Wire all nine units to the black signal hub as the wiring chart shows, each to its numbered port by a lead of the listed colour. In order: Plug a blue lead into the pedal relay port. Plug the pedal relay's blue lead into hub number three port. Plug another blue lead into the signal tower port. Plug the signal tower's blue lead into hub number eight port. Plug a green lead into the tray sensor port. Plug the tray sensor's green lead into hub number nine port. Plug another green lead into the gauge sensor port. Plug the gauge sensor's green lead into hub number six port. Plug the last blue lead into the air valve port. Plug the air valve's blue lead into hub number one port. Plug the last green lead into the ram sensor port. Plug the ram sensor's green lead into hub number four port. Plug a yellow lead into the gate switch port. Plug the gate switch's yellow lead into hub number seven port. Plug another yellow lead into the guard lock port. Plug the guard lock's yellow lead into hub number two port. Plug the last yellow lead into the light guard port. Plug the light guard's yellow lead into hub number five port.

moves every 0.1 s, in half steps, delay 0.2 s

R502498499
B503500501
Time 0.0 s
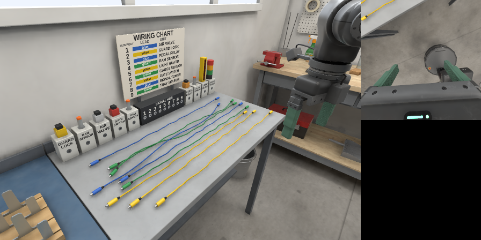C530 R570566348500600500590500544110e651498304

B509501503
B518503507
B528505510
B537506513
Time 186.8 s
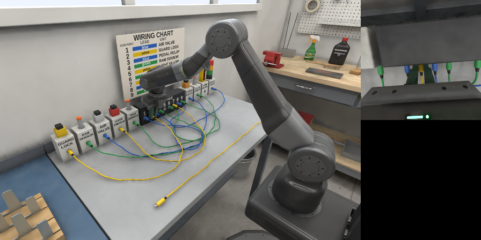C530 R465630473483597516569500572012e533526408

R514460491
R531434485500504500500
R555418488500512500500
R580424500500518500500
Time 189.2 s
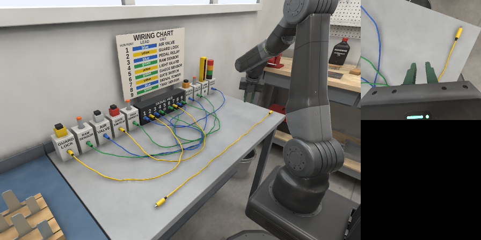C530 R593618495509597522592500462021e587503410

R614542519501534497500
R599548517501532497500
R578546514501528497500
R552536510502520499500
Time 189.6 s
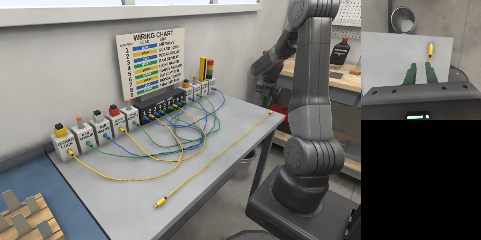C530 R618626500515597520580500440021e595507419

R524518502502510499500
hold
hold
hold
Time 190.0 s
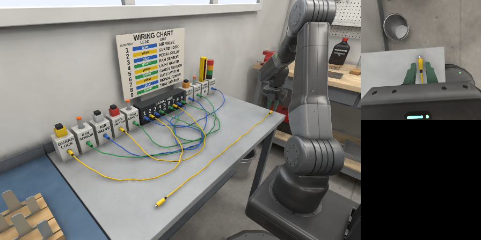C530 R627632502518597519572500431021e599511427

hold
hold
R497498499
R497498497
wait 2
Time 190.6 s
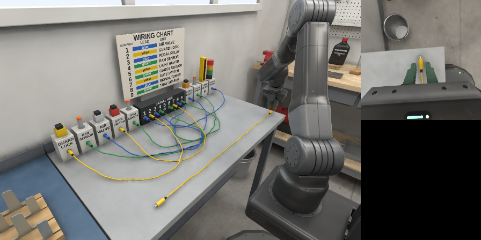C530 R627632502518597519572500431021e599511427

hold
R499512498
R499526498
R499530496
R499526496
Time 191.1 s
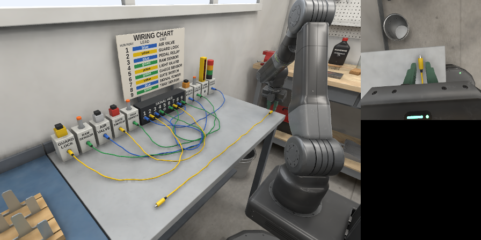C530 R627633502518597519572500431021e599511427

R499516498
R500506500500500500500
R499500498
R499500498
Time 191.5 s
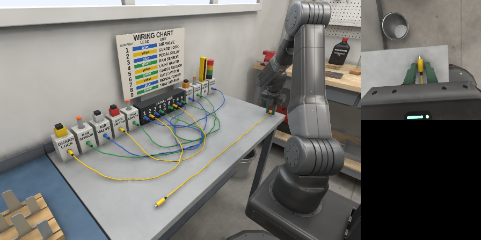C530 R627638501518597519572500431021e599514431

R499500498500500500479
hold
hold
hold
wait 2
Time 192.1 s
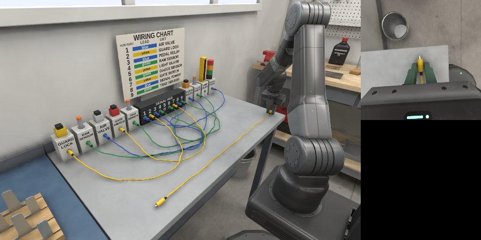C530 R627639501518597519572500431018e599514431

hold
hold
R499474498500494500500
R499448498500484500500
R500432494500470500500
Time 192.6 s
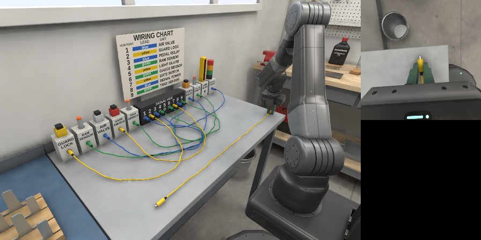C530 R627638501518597518572500431011e599514431

R495430491500458500500
R477430489500452500500
R455434492500450500500
R429446509500450500500
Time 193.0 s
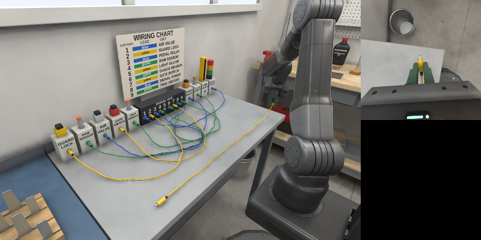C530 R626626501514597522585500447011e600508422

R408456529498450501500
R399472545498450501500
R399486551498448501500
R401498557498448501500
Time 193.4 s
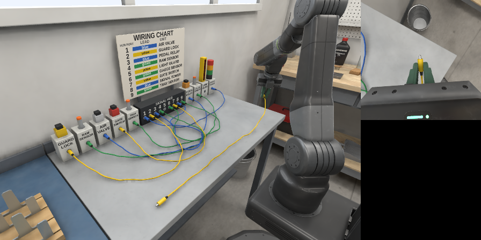C530 R610614504504597525599500486011e596504414

R402504560501450502500
R403512562501450502500
R405518562503450501500
R405522564503450501500
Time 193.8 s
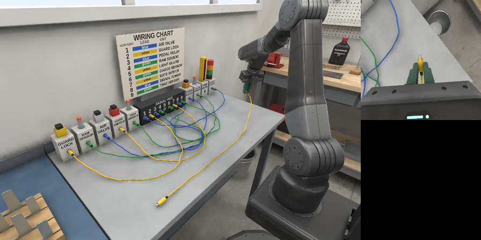C530 R591614515496597524598500519011e589508422

R406524565503450501500
R409530569503450501500
R411534568501452502500
R417534566501470502500
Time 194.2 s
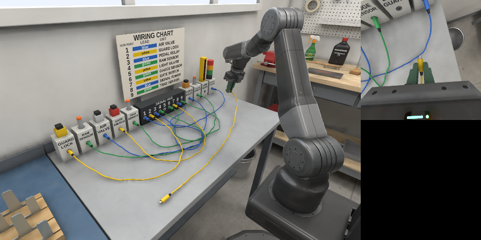C530 R568619531486597521582500557011e582518434

R424534562503488501500
R441532550
R457528536
R479516518
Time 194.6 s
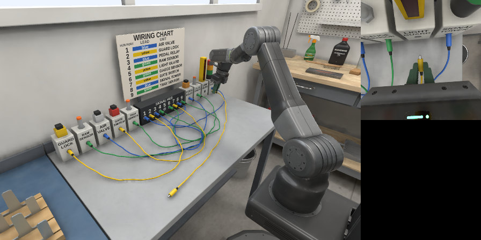C530 R551627545482597518570500572011e573534448

hold
hold
hold
hold
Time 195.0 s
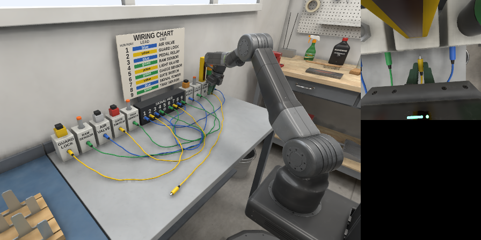C530 R547630549482597518570500572011e570540452

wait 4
R496498501
R492498507
R487498511
R487496511
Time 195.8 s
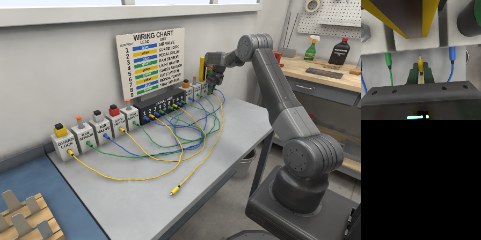C530 R547630549482597518570500571011e569540452

R487496511
R489496510
R487496511
R485498513
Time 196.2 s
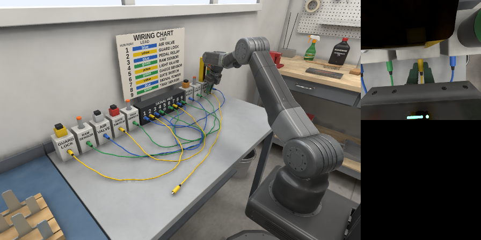C530 R544630552482597518570500571011e568544454

hold
hold
R498498501
R501498497
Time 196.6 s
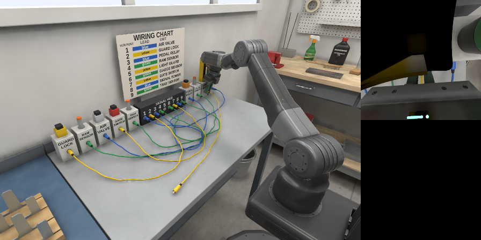C530 R543630553482597517570500572011e567546455

hold
hold
hold
hold
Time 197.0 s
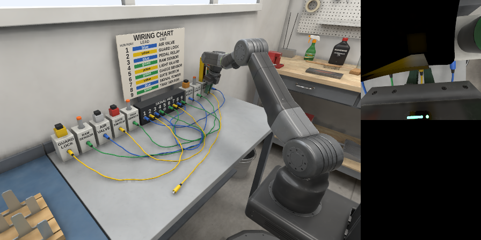C530 R543630553482597518570500571011e567545455

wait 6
R501498497500500500510
hold
hold
hold
hold
R504478492
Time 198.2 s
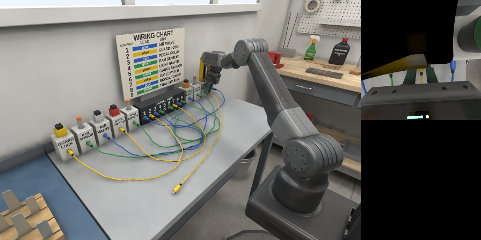C530 R543630553482597518570500572021e567545454

R513450483
R514424461500496500500
R511414437500488500500
R492428412500480500500
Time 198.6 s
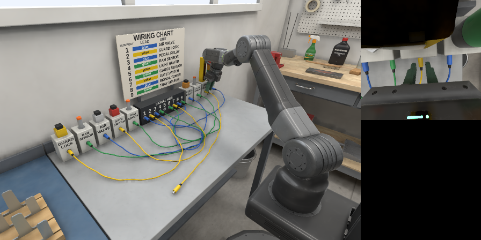C530 R545624551482597518570500572021e568542453

R472458391500472500500
R460484381500468500500
R458494375498468501500
R462500374498468501500
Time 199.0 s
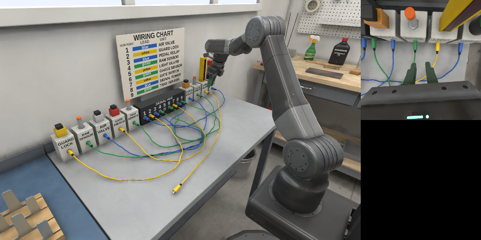C530 R542612531479597515557500582021e571525439

R464502373500466500500
R465504372499466498500
R465504372497468499500
R466506374497468499500
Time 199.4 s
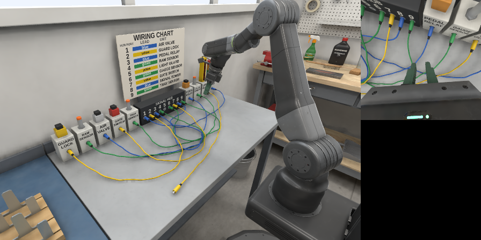C530 R535612508476596511539500592021e571512422

R466506374499468498500
R466504374499468496500
R466504374499466496500
R468506374499466496500
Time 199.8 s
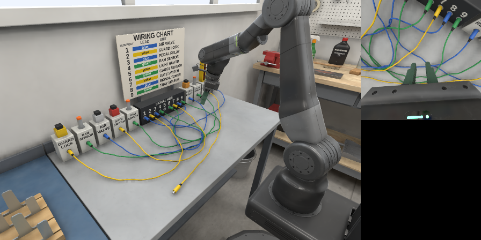C530 R526614478476597504513499599021e571505407

R468506374499468496500
R469504375499468496500
R467504376499468498500
R467506376500468500500
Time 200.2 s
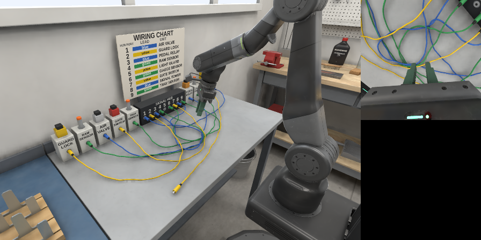C530 R520615455478598498491500600021e572500394

R468506374498466501500
R466504374498466501500
R467504376499468503500
R466506374497468505500
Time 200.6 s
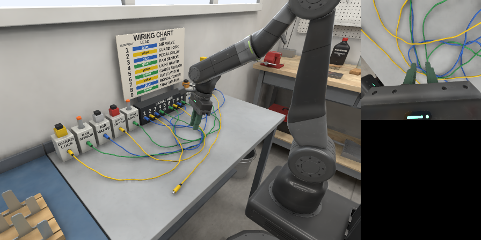C530 R513616428480598494468500595021e574497383

R466506374496468506500
R467510376495468504500
R467520378495468504500
R469534382497468503500
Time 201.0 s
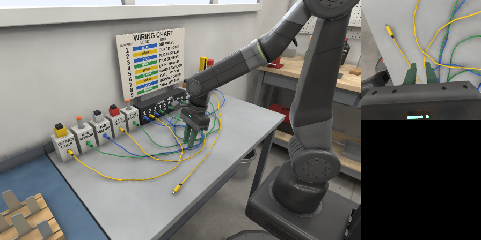C530 R505618399480597487444499583021e575496374

R469546390497468503500
R476550409496470501500
R480546429498476501500
R487530456498484501500
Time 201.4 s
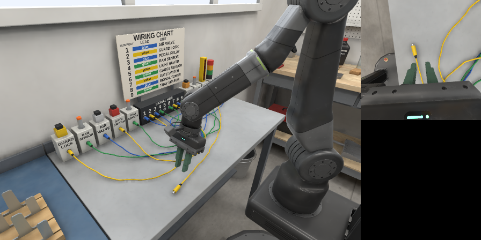C530 R500625377482597482428499569021e568498369

R496512480498492501500
hold
hold
R501500502
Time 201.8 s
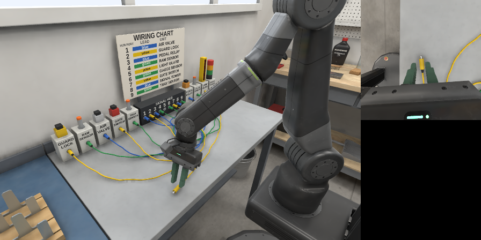C530 R497632366485597479419500559021e560500366

R501500502
hold
R501500504
hold
R501500504
